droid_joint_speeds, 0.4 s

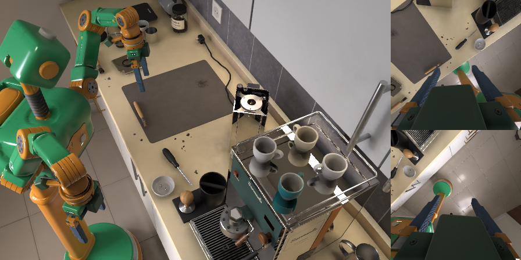R joints 153 -8 135 54 -155 -110 -31, 347 -252 386, 0 0 -100, 0 -100 0, 80. L joints 24 126 14 106 -42 103 -140, 246 281 342, 17 -9 -98, 27 -95 13, 80. Torso joints 892. Camera 716 -569 1262, -20 59 -78, 95 32 0

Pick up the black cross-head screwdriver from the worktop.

[0.00, 0.00, 0.00, 0.01, 0.00, 0.01, 0.00, 0.00, 0.61, -0.39, -1.18, 0.19, -0.67, -0.49, -0.20, 0.00, 0.002]
